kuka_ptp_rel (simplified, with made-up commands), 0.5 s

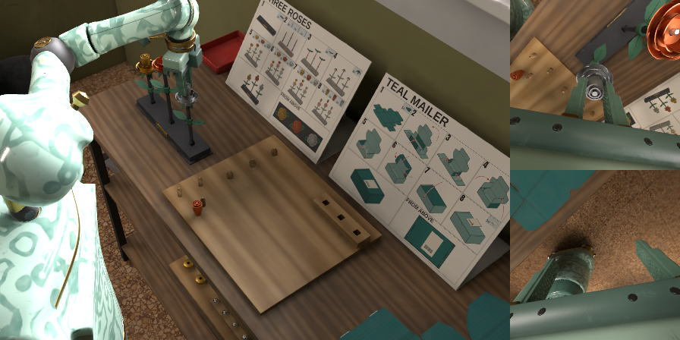R joints 95 57 -77 92 131 -124 77, 521 -355 226, 0 0 -100, 0 -100 0, 110. L joints 142 103 -119 103 133 -134 -157, 330 578 216, -1 2 -100, 47 88 1, 23. Torso joints 294. Base. Camera 312 -566 1127, 11 67 -73, 99 -17 -1

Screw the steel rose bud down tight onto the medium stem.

L: PTP_REL {A1 -2.46, A2 -0.33, A3 1.82, A4 -0.05, A5 -0.19, A6 0.99, A7 8.07}
L: GRIP(35.1)
